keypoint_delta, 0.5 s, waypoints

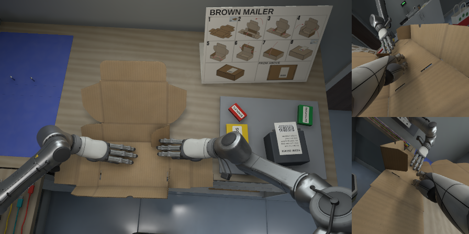R 46 1018 200, -12 99 3, -98 -12 16, 37, tips 30 105 101, 29 155 105, 5 162 115, -19 158 104. L -258 1042 199, 8 100 0, -99 8 7, 39, tips 31 -106 99, 29 -154 105, 5 -166 109, -19 -156 105. Base. Camera 1882, 0 94 33, 100 0 0

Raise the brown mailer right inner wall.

R540479494511497496520505497t500500501i500500499m500503495r500499500 L502508499503497498471504499t500499499i500500500m504519518r500500500 B500500500
